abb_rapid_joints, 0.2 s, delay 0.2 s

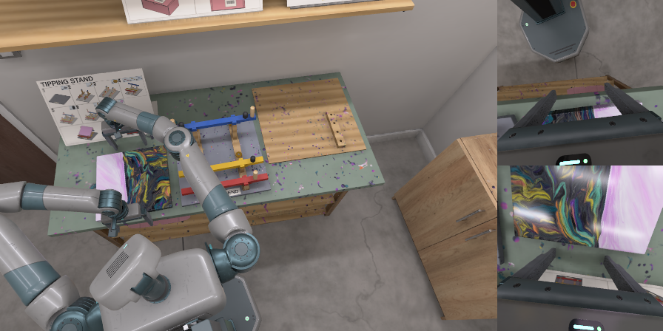R joints 93 -3 -98 41 -82 87 -126, 767 21 20, 0 0 -100, 19 98 0, 120. L joints 113 25 -116 138 93 -65 97, 389 94 20, 0 0 -100, 19 98 0, 120. Torso joints 606. Base. Camera -110 -169 1228, 42 -19 -89, -39 -92 1
T_ROB_R: MoveAbsJ [92.6,-2.7,-97.8,41.0,-82.4,86.8,-125.6], vmax, fine, tool0;
T_ROB_R: g_MoveTo 120.4;
T_ROB_L: MoveAbsJ [112.8,24.9,-115.7,137.8,92.9,-64.6,96.8], vmax, fine, tool0;
T_ROB_L: g_MoveTo 120.1;
Set_torso [606.4];
Set_base [0.0,0.0,0.0];

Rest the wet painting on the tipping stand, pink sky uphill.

T_ROB_R: MoveAbsJ [92.9,0.4,-97.7,49.7,-82.6,85.8,-120.5], vmax, fine, tool0;
T_ROB_L: MoveAbsJ [111.7,24.8,-115.5,131.0,95.3,-65.3,90.1], vmax, fine, tool0;
Set_base [0.0,-0.2,0.0];
